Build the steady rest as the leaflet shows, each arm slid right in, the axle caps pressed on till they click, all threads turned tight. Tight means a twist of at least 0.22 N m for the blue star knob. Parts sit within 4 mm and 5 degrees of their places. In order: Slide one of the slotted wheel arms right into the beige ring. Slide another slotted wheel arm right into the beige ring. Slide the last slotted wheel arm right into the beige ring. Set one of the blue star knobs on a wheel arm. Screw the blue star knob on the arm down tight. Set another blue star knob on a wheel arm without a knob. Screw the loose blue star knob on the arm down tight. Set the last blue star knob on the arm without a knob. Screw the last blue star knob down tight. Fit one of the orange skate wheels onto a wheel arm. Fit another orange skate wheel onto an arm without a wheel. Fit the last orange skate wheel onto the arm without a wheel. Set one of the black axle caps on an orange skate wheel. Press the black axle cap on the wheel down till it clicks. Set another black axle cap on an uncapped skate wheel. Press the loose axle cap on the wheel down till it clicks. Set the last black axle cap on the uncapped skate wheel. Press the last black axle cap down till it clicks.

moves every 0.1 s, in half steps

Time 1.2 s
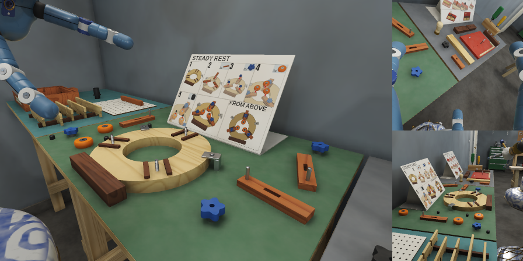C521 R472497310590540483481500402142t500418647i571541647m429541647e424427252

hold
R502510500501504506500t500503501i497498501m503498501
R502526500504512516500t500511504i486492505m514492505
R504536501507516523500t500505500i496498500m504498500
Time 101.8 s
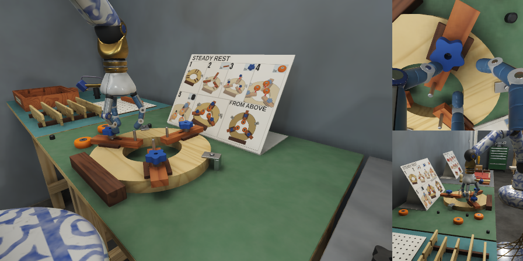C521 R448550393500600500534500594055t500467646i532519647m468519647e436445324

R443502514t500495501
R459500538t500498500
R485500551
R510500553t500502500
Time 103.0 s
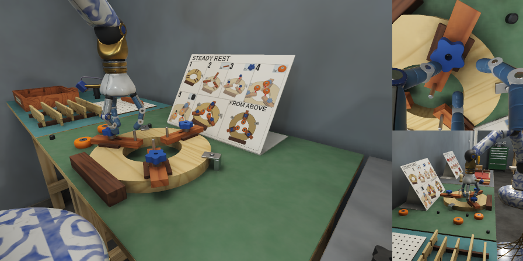C521 R448551393500600500534500594056t500466646i532519647m468519647e435446324

R446500518t500496501
R463500540t500499500
R489500552t500501499
R514500555t500503499
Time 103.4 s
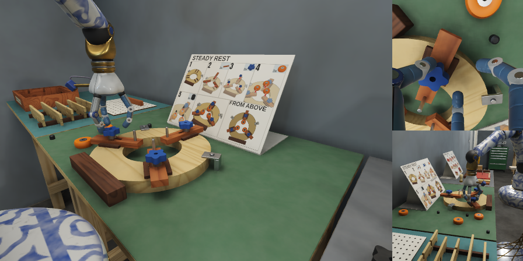C521 R440551400500600499534501594061t500458647i532519647m468519647e432450328

R542500536t500505499
R562500509t500507499
R557500476t500504499
R536500452
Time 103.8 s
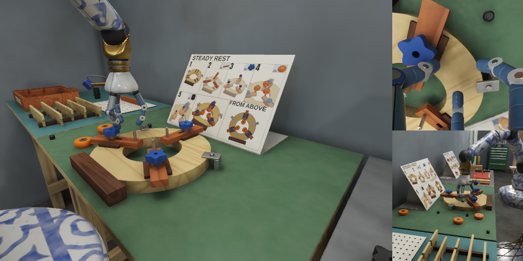C521 R449551403500600499534501594056t500466646i532519647m468519647e436451330

R502500445
R475502451t500497501
R455500470t500495502
R443500494t500493502
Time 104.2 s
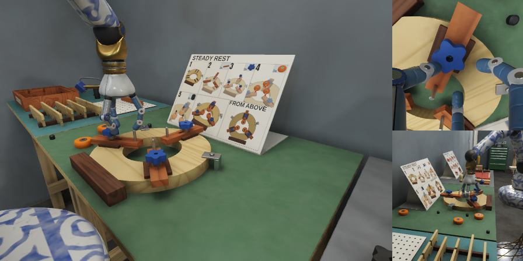C521 R449551393500600500534500594055t500468645i532519647m468519647e435445324

R449500523t500496501
R468500543
R495500553
R520500552t500503500
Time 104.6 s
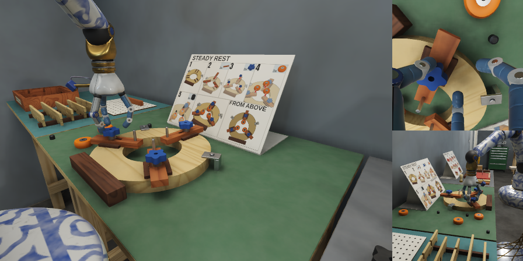C521 R440551400500600499534501594062t500458647i532519647m468519647e432450328

R547500532t500505499
R563500505t500507499
R554502470t500503499
R529500449
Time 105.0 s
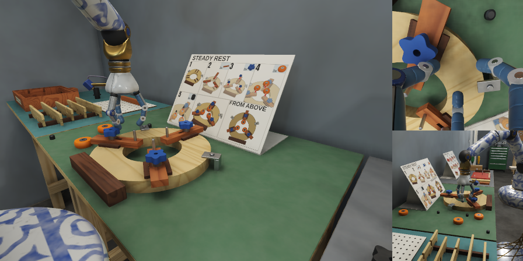C521 R450551402500600499534501594056t500466646i532519647m468519647e437451330

R498500446e489468465
R473500453t500497501
R454500478
R445500498t500494502
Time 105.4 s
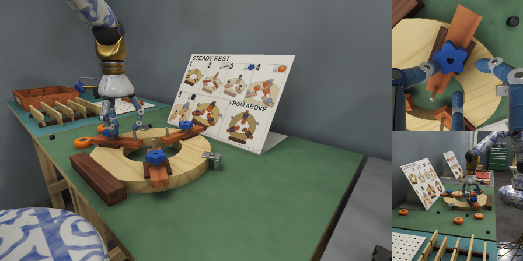C521 R447551393500600500534500594057t500464646i532519647m468519647e434446324

R456502502
R475502492i499500500m501499500
R494500487t500506498i494496498m507496498
R504502487t500512497i487492496m513492496
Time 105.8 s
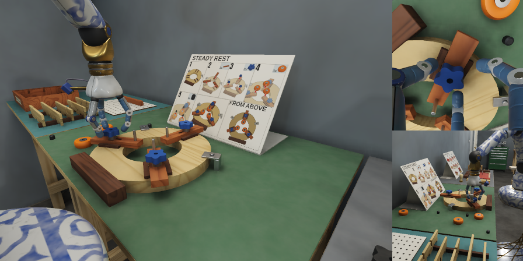C521 R440552392500600500534500594056t500463647i531518646m469518647e432445323

R507506489t500517494i480488492m520488492
R507506489t500500501i501500501m500500501
R505504491i508505503m493503502
Rt500492503i509505504m489504503
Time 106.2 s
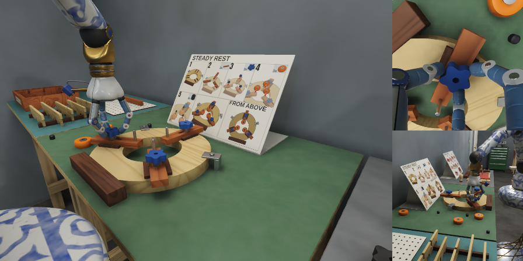C521 R442553390500600500534500594038t500472645i523513644m479515645e433444322

Rt500497501i506503502m491502502
R500498500t500503500i499499501m501499501
Rt500509500i492495500m509495500
Rt500503499i495497498m505498498
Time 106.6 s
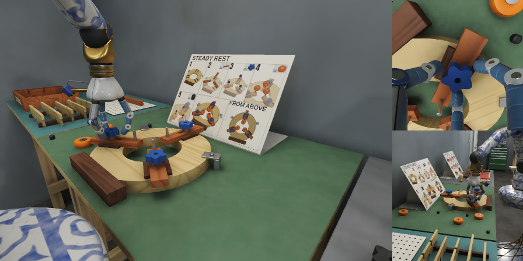C521 R442553390500600500534500594046t500470647i528516647m472516647e433444322

Rt500509497i487493495m512493495
Rt500503500i499500500m501500500
Rt500504499i493497498m506497498
Rt500508497i485492494m515492494
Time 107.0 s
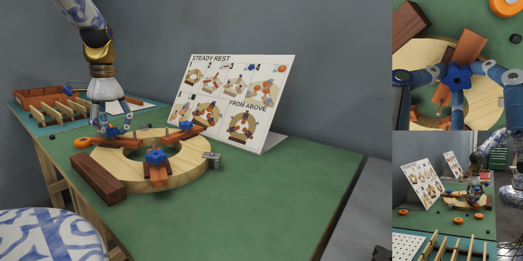C521 R442553390500600500534500594038t500475646i525514646m475514646e433444322

Rt500516493i475486487m524486488
R500500500500506498500i475486487m524486488
R502498498500532498500m520485489
R499498496500560500500m518485490
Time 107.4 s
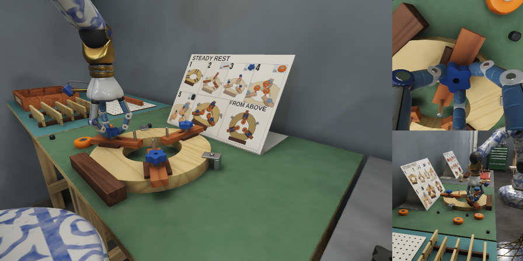C521 R442553390501600500542500591030t500478645i521513646m484514644e432444322

R501500496498574500500t500515493i478487488m512485492
R501500496498578500500
R499500496498578500500i478487488m511484492
R499500494498578500500
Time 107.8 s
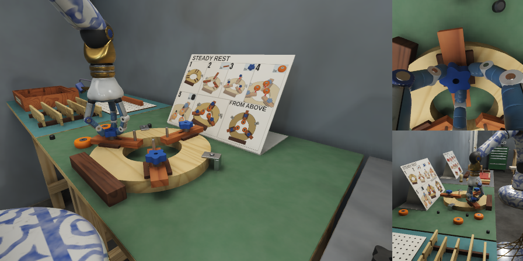C521 R442553390500600500580500561030t500478645i522512646m485514644e428445323

R499500496498580500500i478487488m510483492
R497500496498580500500e472506500
R495500497498580500500t500515493m507481492
R495500497498574498500
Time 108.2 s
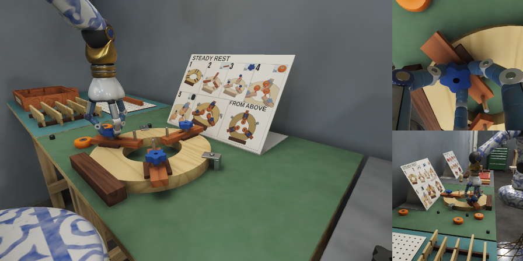C521 R442553390499600499600501501030t500477645i524510646m487516643e424447323

R496500499500548498500i475491488m504478493
R496500501500522500500t501515493m502477494
Rt501515493i473494488m500476494
Rt501515493i472494488m499475494
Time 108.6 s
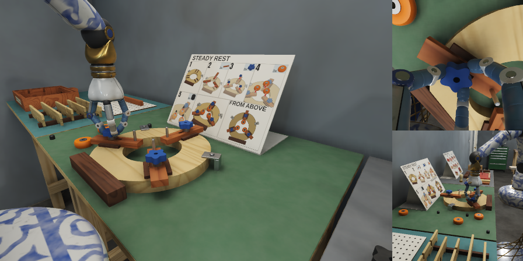C521 R443553389500600500598500481030t500477645i525509646m489516643e422447323

Rt501512495i478495491m501482495
Rt500504499i493498498m501496499
R494500501t500499500i501500500m500501500
Ri501500500m499500500
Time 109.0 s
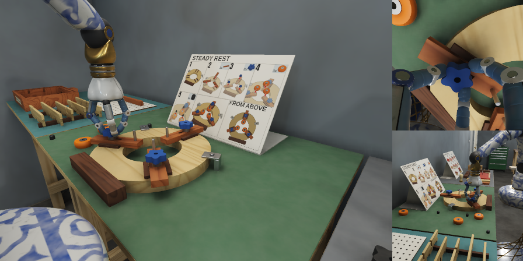C521 R442553389500600500598500481034t500476645i527510646m489519643e422447323

Rt500497500i501500500m498499500
Rt500497500i501500500m497499500
Rt500494500i504503500m491501501
Rt500492501i505506500m485504502
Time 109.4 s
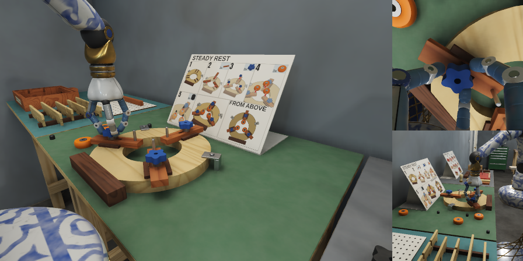C521 R442553390500600500598500480041t500471645i529511646m485521644e422447323

Ri503506500m479499503
Ri500505500m481499502
Rm492496501
Rt500499500m500498500
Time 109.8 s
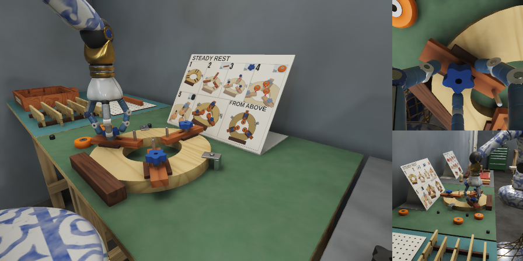C521 R442553390500600500598500480056t500466646i531517646m467519646e422447323

Rm503498500
hold
hold
R499478504502498500500t500498500i501501500m500500501
R494458513504492499500t500496500i503502500m498501500
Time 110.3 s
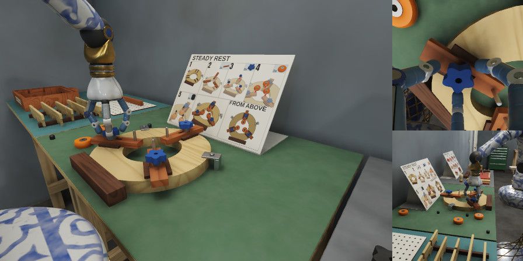C521 R442551390500600500598500480054t500465646i531517646m469518646e422446322

R481452535510482501500
R468460559516470502500m497502500
R459476579520462499500t500497500i503502500m497502500
R456490585524458499500t500497500m497502500
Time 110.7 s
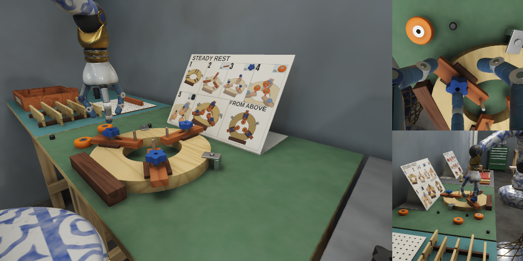C521 R435543402499600510600501500061t500461646i534519646m467519647e422446322

R452496590528454496500t500496500i504502500m496502500
R452500590529454494500
R452506590529454492500t500496500i504502500m496502500
R454516587529454492500
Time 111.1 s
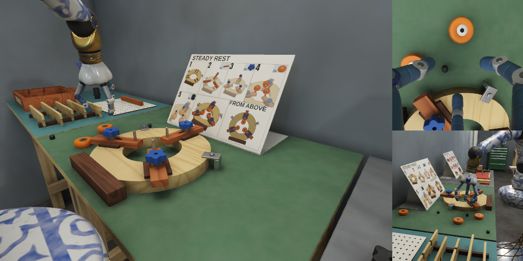C521 R425543422497596527594494533069t500457646i537521646m463521646e422452328

R461534580527458490500t500496500i504502500m496502500
R467550569525464490500
R480554547519474493500
R492544527516484496500
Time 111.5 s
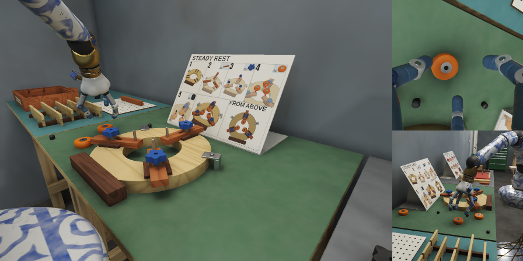C521 R418551435495592540583482554077t500454646i540523646m460523646e421461336

R497526510510492497500
hold
hold
hold
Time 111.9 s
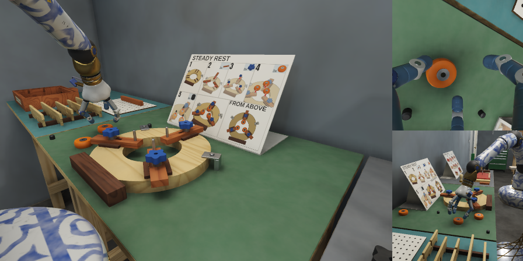C521 R418556438494590544579477557077t500454646i541523646m459523646e422462337

hold
R499520504
R497538507i499500500m501500500
R497540508500500502500
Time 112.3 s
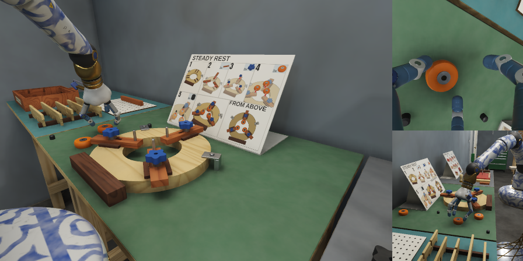C521 R417560438494590544579477557077t500453646i541523646m459523646e421465338

R497530505t500503500i497499500m502499500
R500516502i496498500m504498500
R502506498t500505500i495497500m506497500
Rm503498500
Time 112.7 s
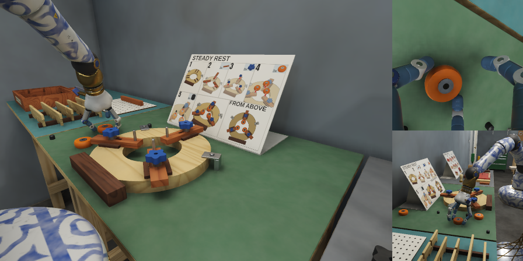C521 R417564439493590544579478557072t500456646i538522646m462522646e422467340

R501500496t500503500i496498500m504498500
R500502498i499500500m500499500
Rt500504500i496498500m504497500
Rt500504500
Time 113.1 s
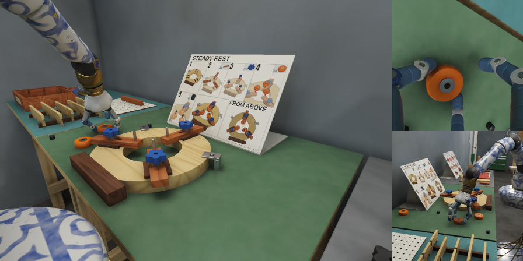C521 R417564439493589544579478557064t500460646i534520646m465520647e422467340

Rt500501500i500499500m501500500
Rt500503500i496497499m505498499
Rt500504500i495497499m506497499
hold
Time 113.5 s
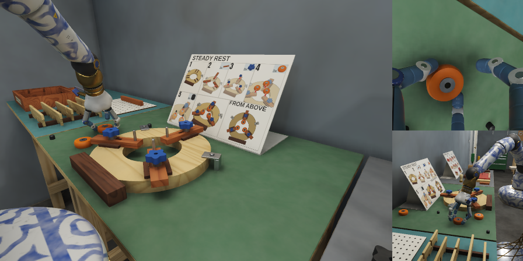C521 R417564439493589544579478557057t500462646i531517646m468519646e422467340

Rt500505499i495498499m505496499
Rt500506499i496498500m505495499
Rt500505499i498499500m504495499
Rt500503499i501500500m503495499
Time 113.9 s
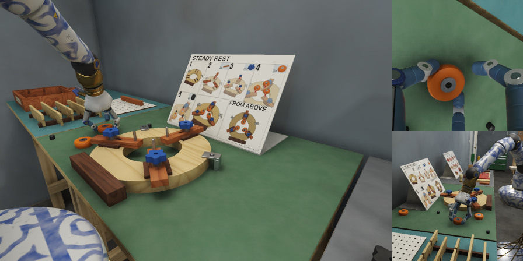C521 R417564439493589544579478557053t500463647i526515645m469520647e422467340

Rm502495499
Rt500502500i503501501m501496500
Rt500502500i503502501
R502498498i502501501
